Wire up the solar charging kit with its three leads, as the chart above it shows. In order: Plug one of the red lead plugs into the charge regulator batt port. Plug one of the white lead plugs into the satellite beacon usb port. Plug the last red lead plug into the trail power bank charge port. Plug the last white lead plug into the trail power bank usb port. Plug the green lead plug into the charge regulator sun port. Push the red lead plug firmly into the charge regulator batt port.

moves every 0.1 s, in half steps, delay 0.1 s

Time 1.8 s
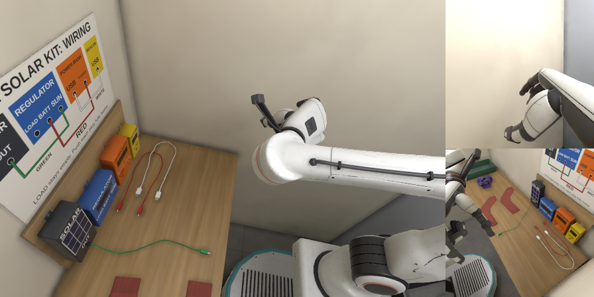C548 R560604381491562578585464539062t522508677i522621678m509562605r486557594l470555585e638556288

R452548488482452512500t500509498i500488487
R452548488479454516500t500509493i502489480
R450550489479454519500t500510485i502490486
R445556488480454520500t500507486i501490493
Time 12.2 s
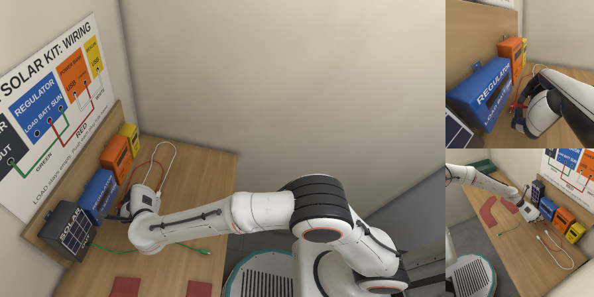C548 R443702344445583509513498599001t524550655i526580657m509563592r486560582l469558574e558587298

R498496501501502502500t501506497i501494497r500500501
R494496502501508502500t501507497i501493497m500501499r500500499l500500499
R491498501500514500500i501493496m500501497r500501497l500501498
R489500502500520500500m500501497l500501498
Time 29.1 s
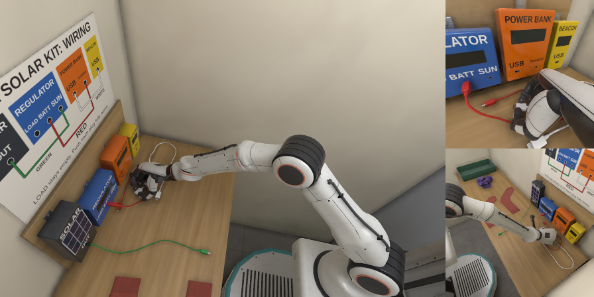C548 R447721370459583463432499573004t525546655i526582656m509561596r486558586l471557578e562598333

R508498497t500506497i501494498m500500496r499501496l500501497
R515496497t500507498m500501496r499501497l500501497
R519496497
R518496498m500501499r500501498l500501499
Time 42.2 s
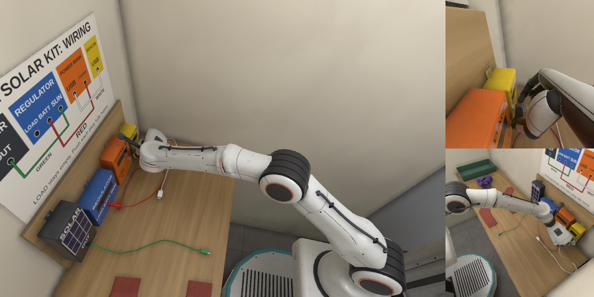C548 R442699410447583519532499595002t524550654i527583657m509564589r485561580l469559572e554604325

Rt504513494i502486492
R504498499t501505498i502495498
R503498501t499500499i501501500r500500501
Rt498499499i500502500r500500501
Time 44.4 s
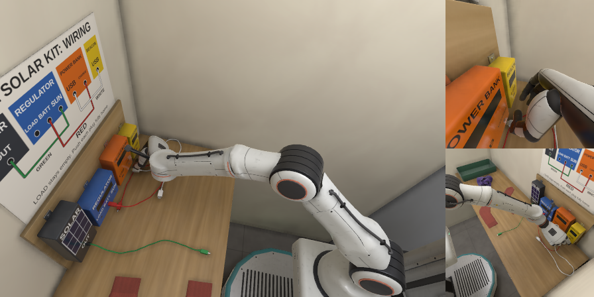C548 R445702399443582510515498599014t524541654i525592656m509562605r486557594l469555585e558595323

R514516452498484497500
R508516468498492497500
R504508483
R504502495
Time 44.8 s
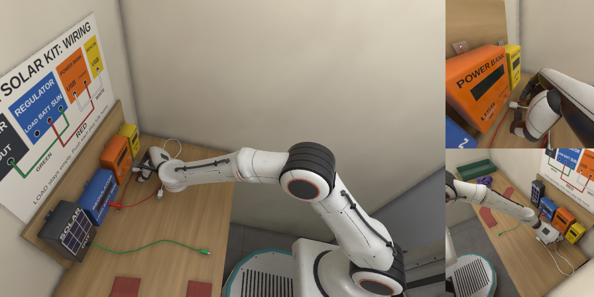C548 R448706388444583502501498600014t524541654i525592656m509562605r486557594l469555585e561591320

hold
R503498501
hold
hold
R492508513500498500500t500499500i500501500
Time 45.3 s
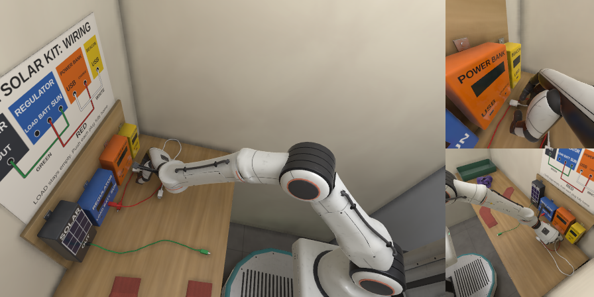C548 R448707387444583502501499600014t524541654i525592656m509562605r486557594l469555585e561591320

R481520526500496500500
R474530536500494500500
R473530539501494502500
R477532531501494502500
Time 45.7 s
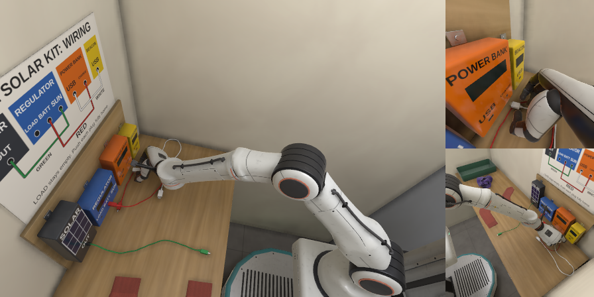C548 R444711392444583500498499600015t524540654i525593657m509562605r486557594l469555585e558596324

R487532520501496502500
R493528512
R498522504
R500516500
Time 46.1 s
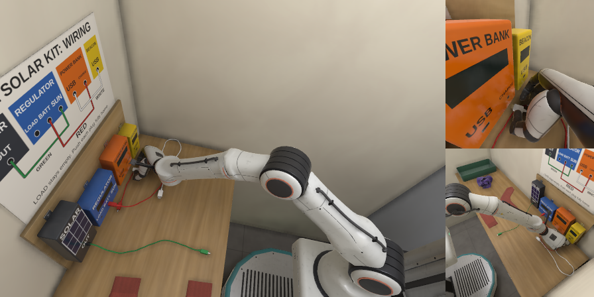C548 R440718397444583498495499600016t524540654i525593657m509562605r486557594l469555585e555605328

R502510499
hold
hold
R501500497500500500500l501501500
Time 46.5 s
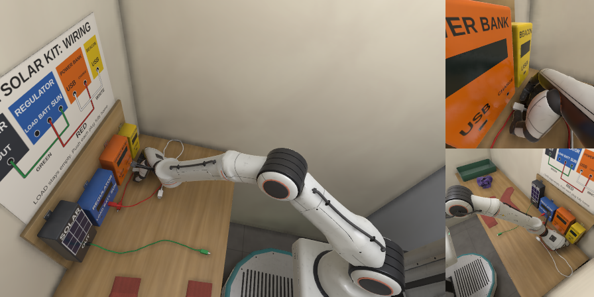C548 R440721397444583499495498600016t524540654i525593657m509562605r486557594l469555585e554606328

hold
hold
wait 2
R499500496t500502500i500498500
Rt500505500i500495500
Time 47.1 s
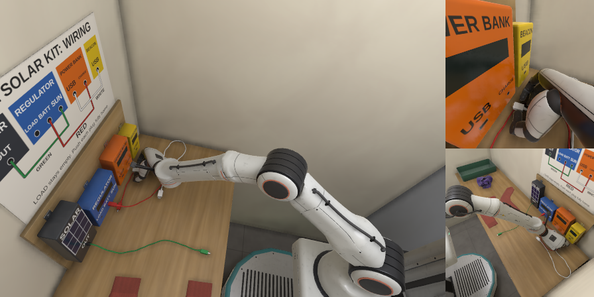C548 R440721397444583499495498600016t524540654i525593657m509562605r486557594l470556585e554606328

Ri500495500
Ri500495500
Rt500502500i500495500
R502498499t500502500i501495500
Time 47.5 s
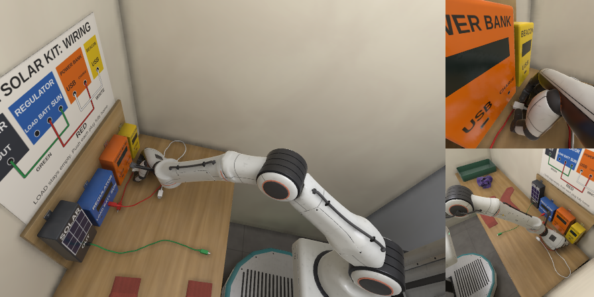C548 R440721397445583499495498600009t524545654i525588657m509561605r486557594l470556585e554606328

Rt500503500i501494500
Rt500503500i501494500
Rt500500499i500499499
Rt501503499i501496498m500500499r500500499l500500499
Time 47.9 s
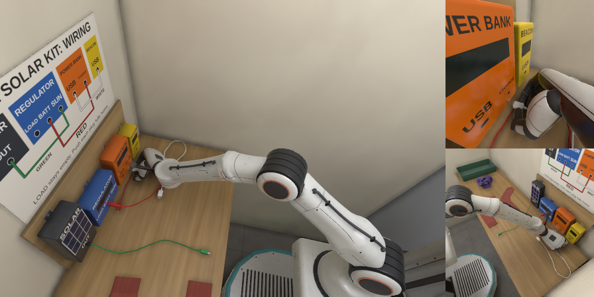C548 R440721397444583499495498600004t524546655i526583658m509561605r486557594l470556585e554606328

Rt501506498i501494497m500500496r500500496l500500496
R502500499t501507498i501493497m500500495
Rm500500495r500500496l501501496
Rm500500495r500500496l501501496
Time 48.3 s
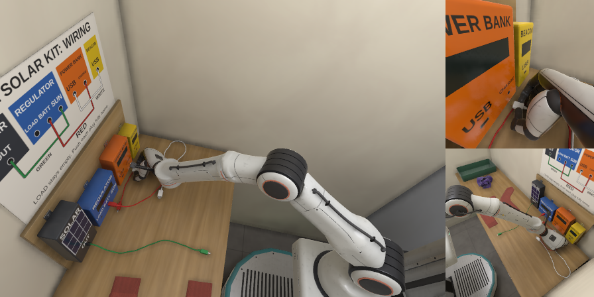C548 R440721397444583499495498600003t524547655i526582657m509562601r486557590l470556581e554606328

Rm500500496r500500496
Ri501493497m500500496r500501496l500501497
Rm500500496r500501496l500501497
Rm500500496r500501496l500501497
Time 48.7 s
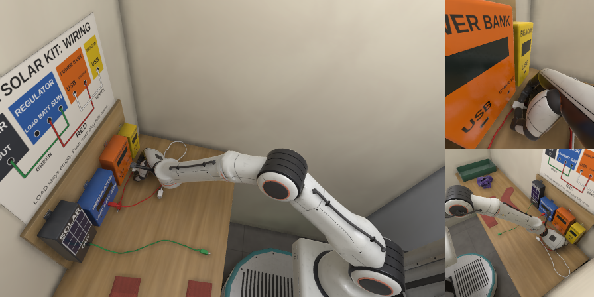C548 R440721397444583499495498600003t525547655i526581657m509562596r486558586l470557577e554606328

R506494498t500507498m500501496r499501496l500501497
R511490498
R513486498499502498500m500502498r499502498l500501498
R516484499
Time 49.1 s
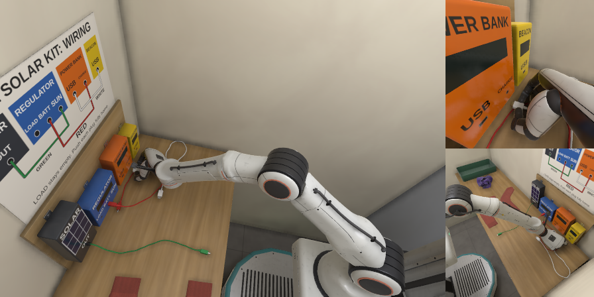C548 R441721396444583499495498600003t524547655i526581657m509563590r486559581l469559573e554605328

R519484497
R525482498
R530474502496504501500
R536468508491508501500
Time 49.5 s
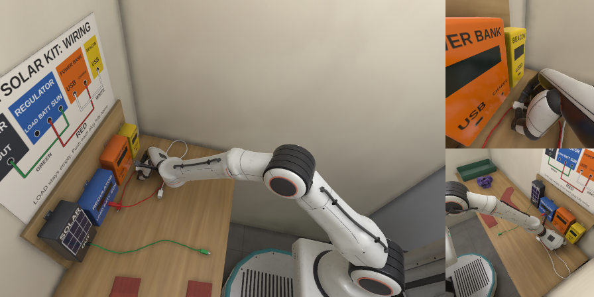C548 R445717396445583499496499600004t524547655i526581657m509564589r485560580l469560572e557601327

R535460520492512503500
R532454534495516503500
R527454537499516498500
R521456536506514494500
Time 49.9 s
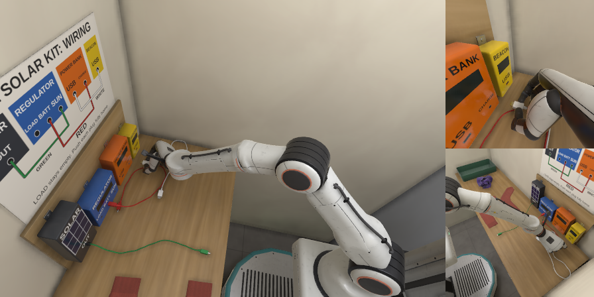C548 R452709401443582500505504600004t524547655i526581657m509564589r485560580l469560572e562594328

R505464530508510495500
R492476524506506498500
R484488515
R483494506504502502500
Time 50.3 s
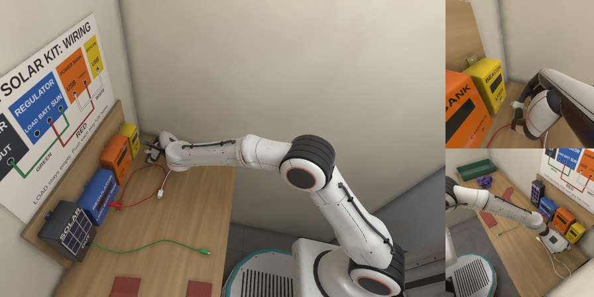C548 R453702408445583507513500599004t524547655i526581657m509564589r485560580l469560572e563593328

R488496500
R497496499501500502500
hold
hold
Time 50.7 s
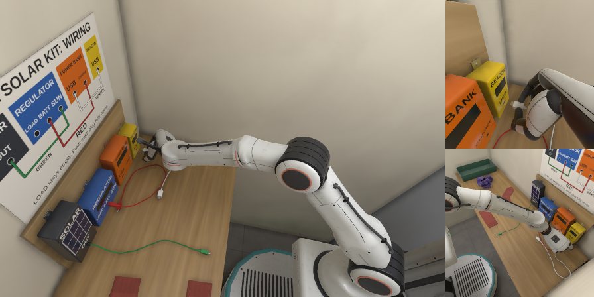C548 R451701409445583509513498599004t524547655i526581657m509564589r485560580l469560572e561594328

R497500499
R493500500499502498500
R491500501496504498500
R488498500496504498500
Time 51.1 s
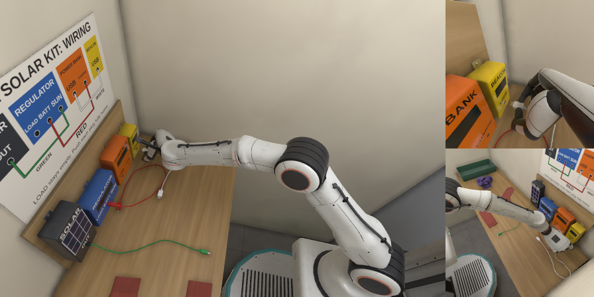C548 R450702410445583509514499599004t524547655i526581657m509564589r485560580l469560572e561595328

R488500500496502498500
R490500499497502499500
R490498499
R492496498500500500500
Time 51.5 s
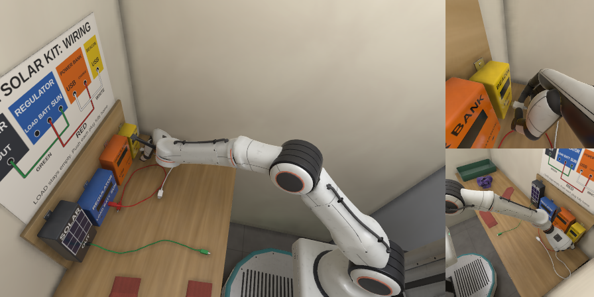C548 R447702410446584507516502599004t524547655i526581657m509564589r485560580l469560572e559598328

R493498500
hold
R500498500
hold
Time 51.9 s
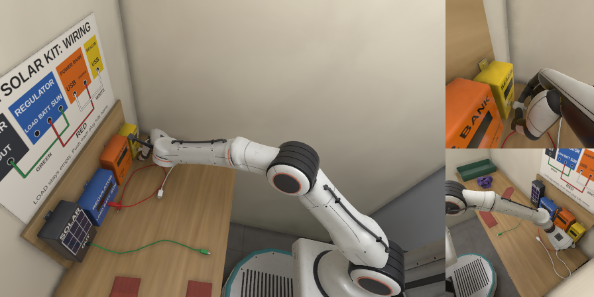C548 R446702410447584507516502599004t524547655i526581657m509564589r485560580l469560572e558600328

hold
hold
Rt502512495i502489494m500500501r500501501l501499501
Rt503518492i503483491
